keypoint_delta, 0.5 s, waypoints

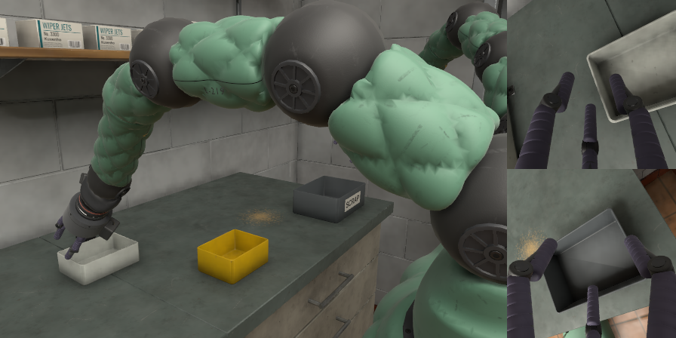R 311 268 1304, -53 75 40, 60 0 80, 80. L -399 369 804, -56 71 42, 60 0 80, 45. Camera 463, 0 25 97, 100 0 0

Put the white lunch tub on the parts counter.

R500500500 L479559507498500497503500505
